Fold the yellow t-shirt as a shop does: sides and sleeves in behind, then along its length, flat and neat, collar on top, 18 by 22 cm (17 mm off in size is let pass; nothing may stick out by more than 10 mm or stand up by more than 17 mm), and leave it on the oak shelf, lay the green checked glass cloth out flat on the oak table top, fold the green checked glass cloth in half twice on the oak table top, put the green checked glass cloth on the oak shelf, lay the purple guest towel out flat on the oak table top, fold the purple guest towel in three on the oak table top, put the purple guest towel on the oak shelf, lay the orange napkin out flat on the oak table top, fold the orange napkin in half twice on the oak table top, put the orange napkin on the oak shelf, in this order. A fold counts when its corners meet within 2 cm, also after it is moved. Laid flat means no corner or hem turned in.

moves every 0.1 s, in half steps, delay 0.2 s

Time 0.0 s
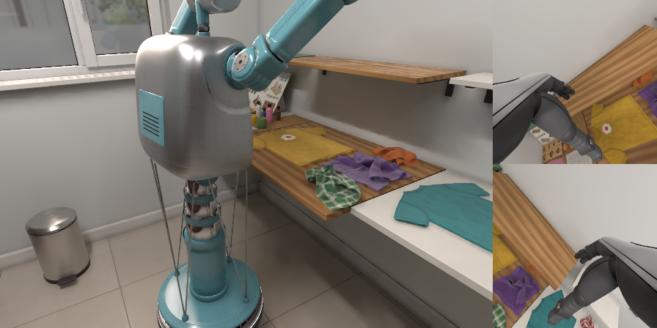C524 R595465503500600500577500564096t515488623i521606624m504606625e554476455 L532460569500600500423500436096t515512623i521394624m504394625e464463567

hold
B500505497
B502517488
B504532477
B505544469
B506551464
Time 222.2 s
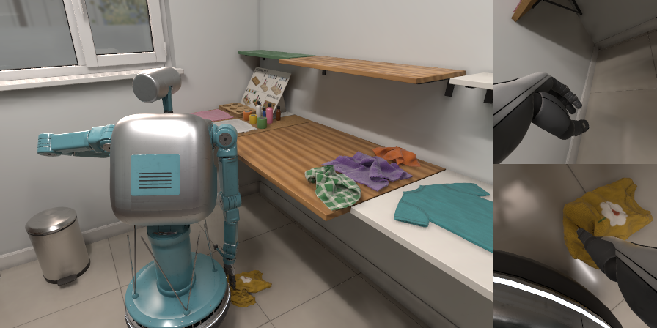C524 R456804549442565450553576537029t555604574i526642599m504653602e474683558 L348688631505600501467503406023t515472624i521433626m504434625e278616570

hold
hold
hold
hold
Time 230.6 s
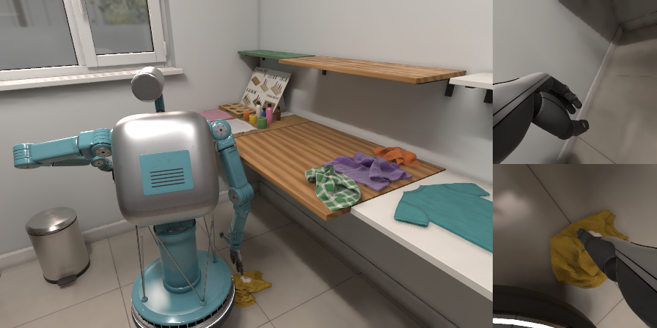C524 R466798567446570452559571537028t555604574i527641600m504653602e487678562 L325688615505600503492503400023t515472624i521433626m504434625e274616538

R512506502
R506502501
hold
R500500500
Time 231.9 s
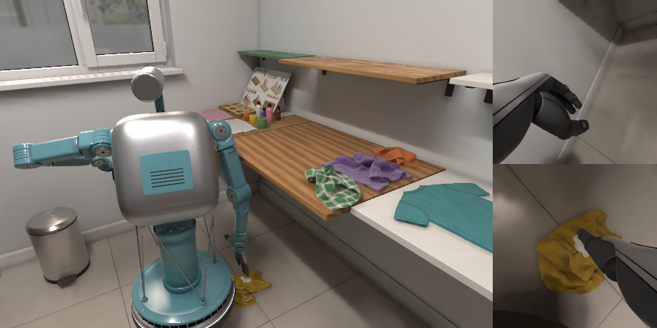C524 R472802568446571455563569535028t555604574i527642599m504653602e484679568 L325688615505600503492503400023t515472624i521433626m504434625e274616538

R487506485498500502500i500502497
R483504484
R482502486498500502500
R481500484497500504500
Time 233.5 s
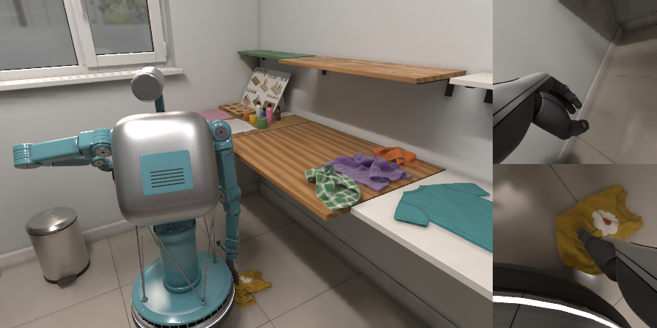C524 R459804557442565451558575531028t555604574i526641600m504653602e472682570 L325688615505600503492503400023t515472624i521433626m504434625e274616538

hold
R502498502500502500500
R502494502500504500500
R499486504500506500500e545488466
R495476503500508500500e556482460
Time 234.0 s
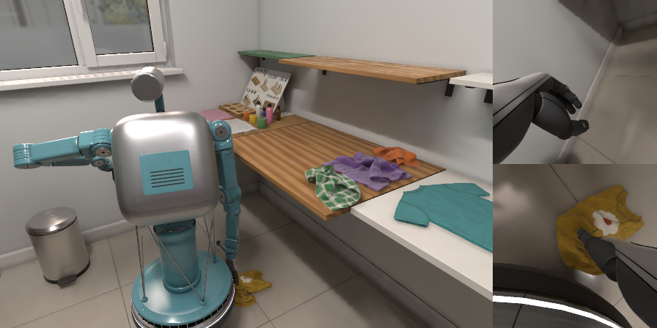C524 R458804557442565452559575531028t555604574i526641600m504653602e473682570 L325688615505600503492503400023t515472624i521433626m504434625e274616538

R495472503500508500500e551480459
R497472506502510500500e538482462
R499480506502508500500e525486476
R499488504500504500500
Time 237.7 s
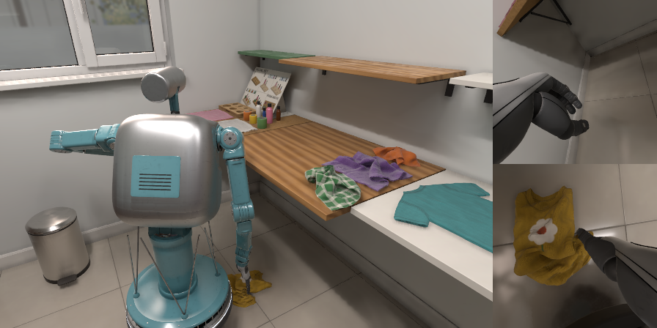C524 R475799556434569529562572470028t555604574i526641600m504653602e489679529 L361688633505600501458503409023t515472624i521433626m504434625e287616579

R516506512502538500500
R518506511502536500500
R518506513502536498500
R516504512502536498500
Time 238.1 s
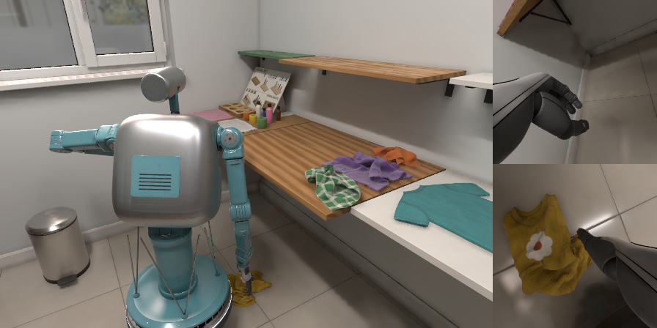C524 R479800559445569547552572455028t555604574i526642600m504653602e487679530 L361688633506600501458503409023t515472624i521433626m504434625e287616579

R516504510502534498500
R513504508502530498500
R507504507500520500500
R505502503500512500500
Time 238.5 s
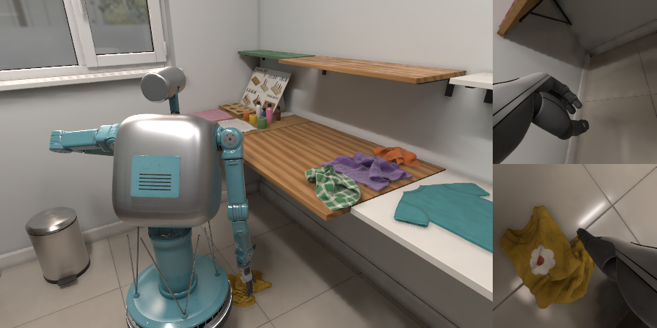C524 R483801562460569560540572444028t555604574i526642600m504653602e484680532 L361688633505600501458503409023t515472624i521433626m504434625e287616579

R505502503
hold
hold
hold
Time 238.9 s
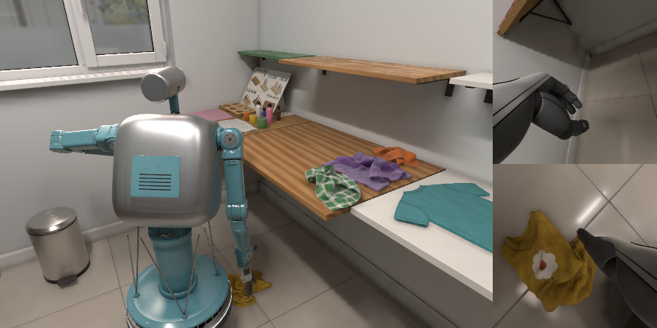C524 R484802563465569563535572441028t555604574i526642599m504653602e483680533 L361688633506600501458503409023t515472624i521433626m504434625e287616579

Rt503494502
Rt506493503
Rt523484504
Rt529480502
Rt526479501
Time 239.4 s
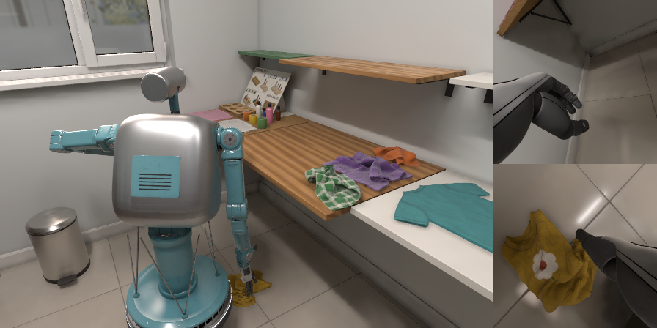C524 R484802563465569563536572441032t557600576i526642599m504653602e484680534 L361688633506600501458503409023t515472624i521433626m504434625e287616579

Rt518482500
Rt514486497
Rt512488496
Rt509484500
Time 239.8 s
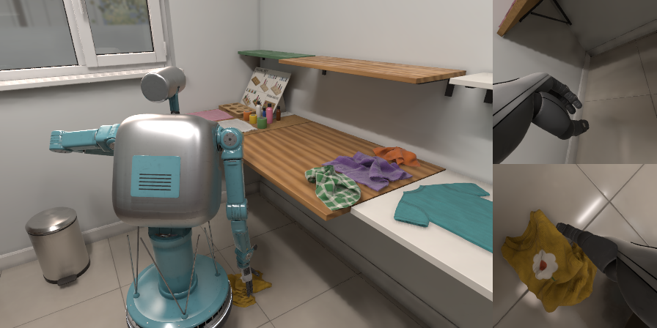C524 R484802563465569563536572441055t588578579i526642599m504653602e484680534 L361688633505600501458503409023t515472624i521433626m504434625e287616579

Rt506479506
Rt503476511
Rt500472513
Rt493496509
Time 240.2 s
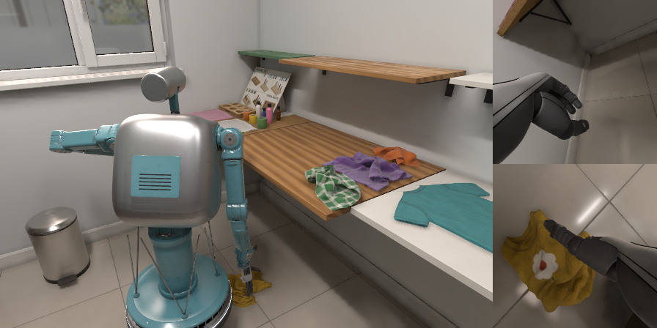C524 R484802563465569563536572441073t600560578i526642599m504653602e484680534 L361688633506600501458503409023t515472624i521433626m504434625e287616579

Rt493488509
Rt493490507
Rt500476504
Rt502470500
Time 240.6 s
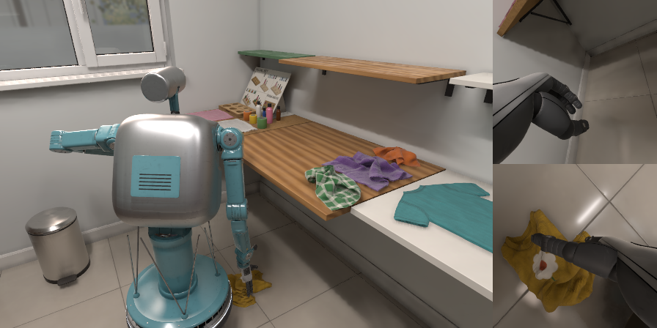C524 R484802563465569563536572441091t596542592i526642599m504653602e484680534 L361688633506600501458503409023t515472624i521433626m504434625e287616579

Rt501471499
Rt496480501
Rt491489505
Rt490494507
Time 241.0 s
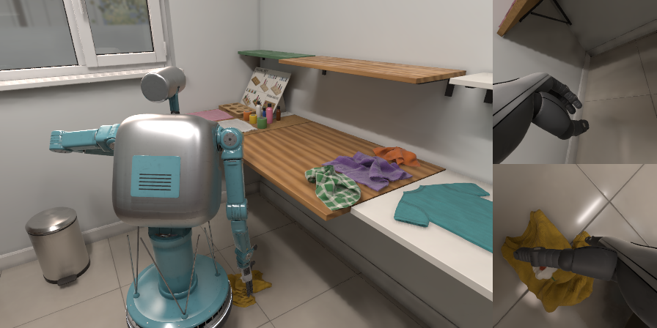C524 R484802563465569563536572441096t596509596i526642599m504653602e484680534 L361688633506600501458503409023t515472624i521433626m504434625e287616579

hold
Rt494498504
Rt491498506
Rt481497511
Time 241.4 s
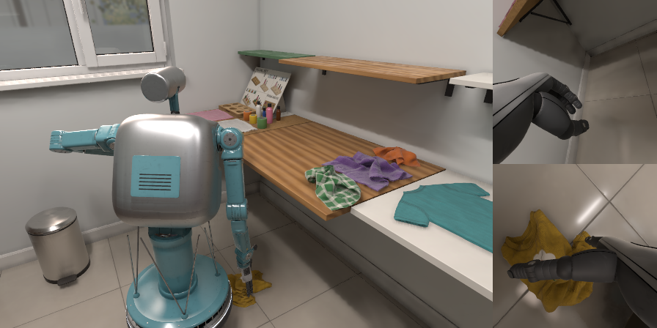C524 R484802563465569563536572441096t586497603i526642599m504653602e484680534 L361688633506600501458503409023t515472624i521433626m504434625e287616579

Rt477495512
Rt477496510
R498500502t478498508
R497502505t478500506
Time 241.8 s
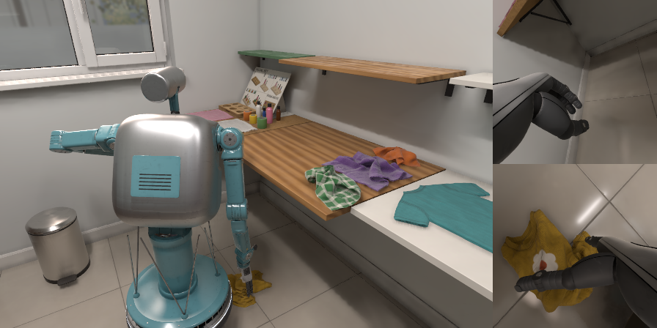C524 R484802563465569563536572441096t568494613i526642599m504653602e484680534 L361688633506600501458503409023t515472624i521433626m504434625e287616579

R493504507t477501505
R491506510502500502500t477501503
R492506511t476501502
R493506509
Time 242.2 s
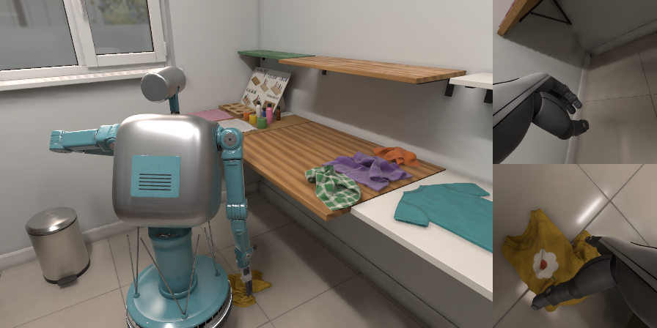C524 R484802564465569563536572441096t539492623i527642599m504653602e483681535 L361688633505600501458503409023t515472624i521433626m504434625e287616579

R491504510502500502500e510504525
R490504512t497501500e514504526
R498504511e508504523
R496504511e493504521
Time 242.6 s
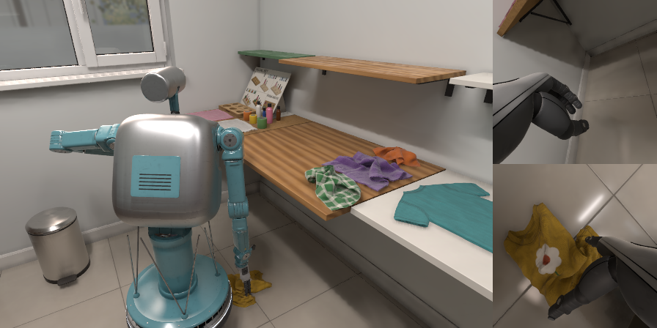C524 R481803566464567565534574442096t516493625i527642599m504653602e485682540 L361688633506600501458503409023t515472624i521433626m504434625e287616579

R494504511502500502500e485504521
R492502511e485504519
R493502509e489502518
R495500505e492500513
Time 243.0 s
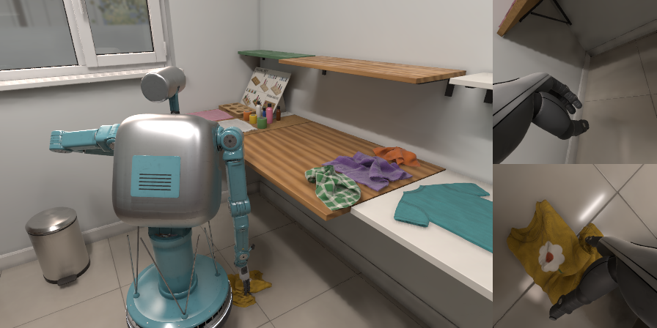C524 R480804569464567565534574442096t515494625i527643598m504653602e484682544 L361688633506600501458503409023t515472624i521433626m504434625e287616579

R497500505e495500509
R498500502500500502500e499500504
hold
hold
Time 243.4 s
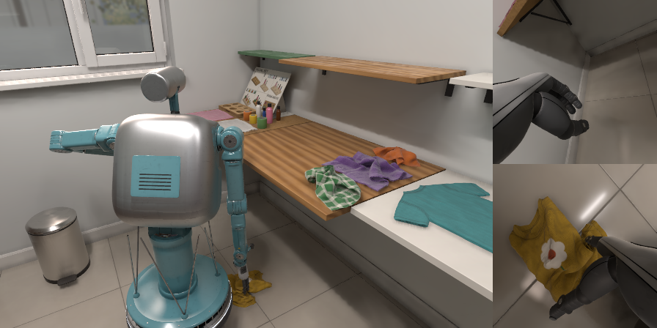C524 R479804570464566565534575443096t515494625i527643598m504653602e483682547 L361688633505600501458503409023t515472624i521433626m504434625e287616579

hold
Rm500488511
Rm500483515
Rm500483514
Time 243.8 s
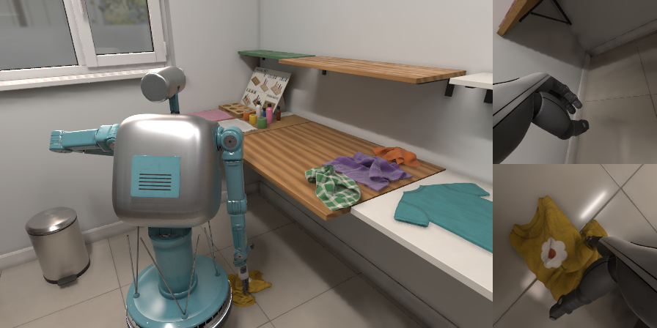C524 R479804570463566566533575443096t515494625i527643598m504653602e483682547 L361688633506600501458503409023t515472624i521433626m504434625e287616579

Rm500486509
Rm500490505
Rm500492503
Rm500493502
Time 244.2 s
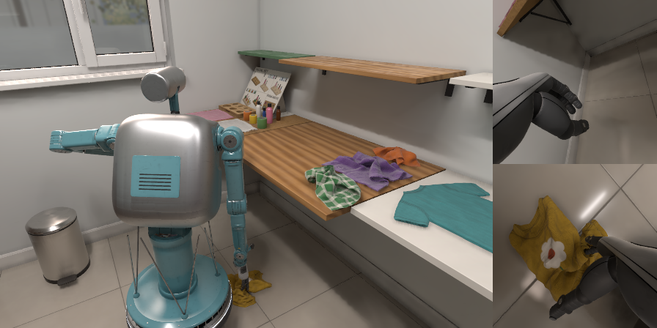C524 R479804570463566566533575443096t515494625i527643598m505632619e483682547 L361688633505600501458503409023t515472624i521433626m504434625e287616579

hold
hold
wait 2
Rm499485504
Rm499483505
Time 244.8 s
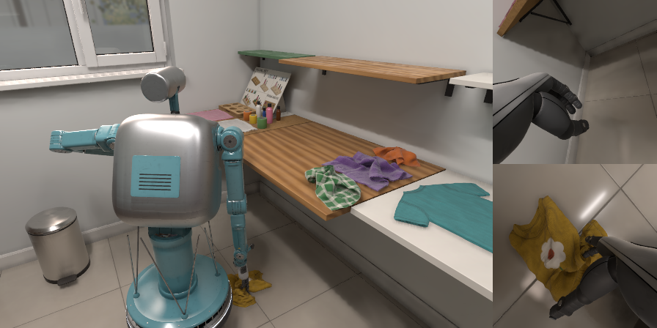C524 R479804570463566566533575443096t515494625i527643598m505624622e483682547 L361688633505600501458503409023t515472624i521433626m504434625e287616579

Rm500485504
Rm500490501
Rm500493499
hold
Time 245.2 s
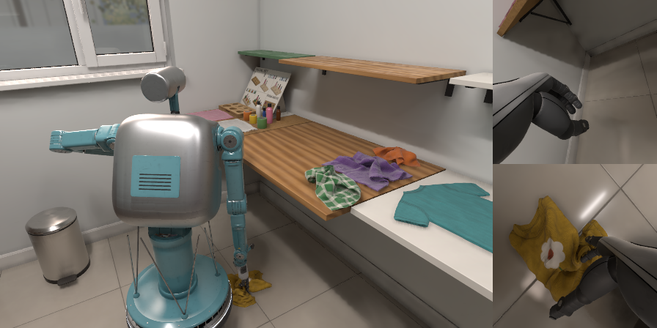C524 R479804570463566566533575443096t515494625i527643598m504608626e483682547 L361688633505600501458503409023t515472624i521433626m504434625e287616579

hold
hold
hold
hold
hold
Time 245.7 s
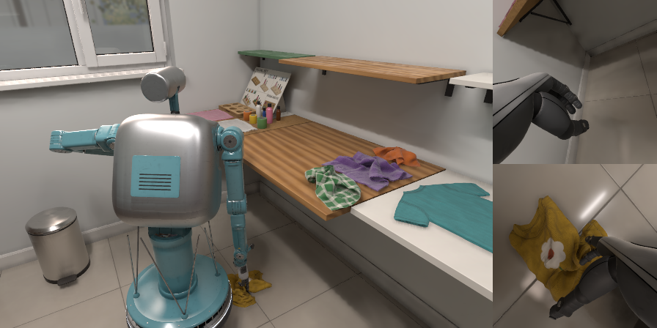C524 R479804570463566566533575443096t515494625i527643598m504601625e483682547 L361688633506600501458503409023t515472624i521433626m504434625e287616579

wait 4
R502500502e513500496
R503498506502500498500e520498489
R504494512502498498500e534496484
R499490504500500500500e544494485
R493488497500500502500e549492488
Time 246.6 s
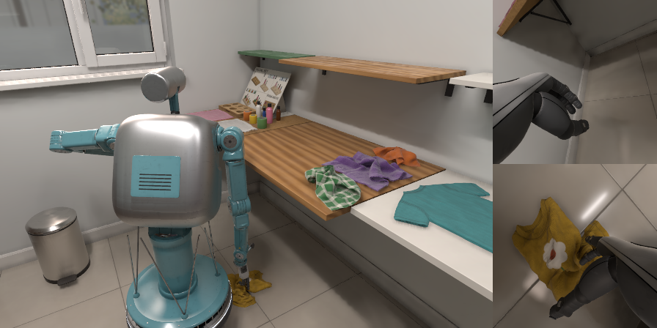C524 R480804571464566566535575444096t515494625i527643598m504601625e485682546 L361688633506600501458503409023t515472624i521433626m504434625e287616579

R493488493500500502500e543492493
R495490495e532494499
R498494498e519496503
Re509498503
